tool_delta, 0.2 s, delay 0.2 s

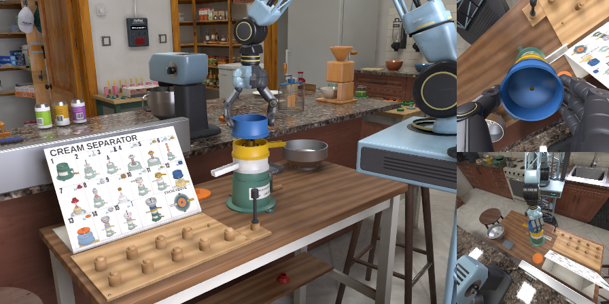R 61 292 1377, -3 100 1, -100 -3 1, 110, tips 0 -69 176, 30 57 178, 0 64 178, -30 57 178. Base. Camera 573, -1 28 96, 100 3 0

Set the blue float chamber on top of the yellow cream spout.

R507499510500500501485t500523500i500488500m500484500r500490500 B500500500
